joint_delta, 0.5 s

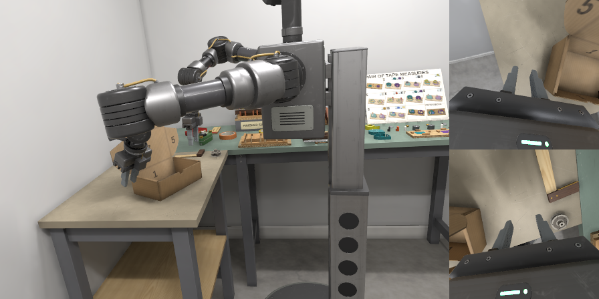R joints 107 26 -121 107 -64 3 -8, 521 -217 985, 8 -2 -100, -5 -100 2, 48. L joints 87 46 -93 114 -66 -24 -47, 568 249 991, 45 -16 -88, -33 -94 0, 26. Torso joints 796. Base. Camera -28 1085 1365, 28 -91 -30, -96 -27 -10

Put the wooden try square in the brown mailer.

R475553443337533575199500 L500500500500500499501500 B500500500
